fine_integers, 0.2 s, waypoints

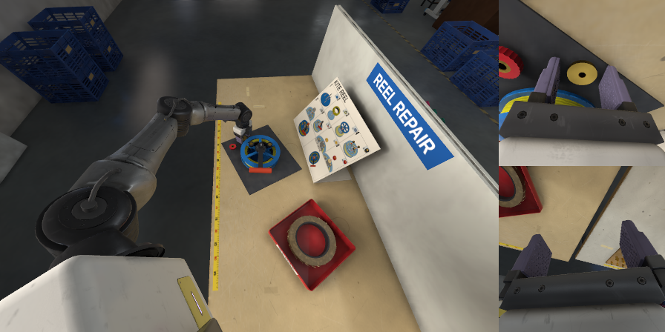R 400 -340 361, 0 0 -100, 0 -100 0, 94. L 537 546 18, 0 0 -100, 96 29 0, 54. Head 52 60. Camera 200 53 740, 30 39 -87, 79 -61 0
40012,-34005,36100,31410,9,13,9400,53686,54563,1757,18712,25217,-50,5434,9157,10536

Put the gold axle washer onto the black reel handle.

40012,-34005,36103,31410,18,13,9400,53687,54556,1752,18714,25217,-54,1434,9130,10534
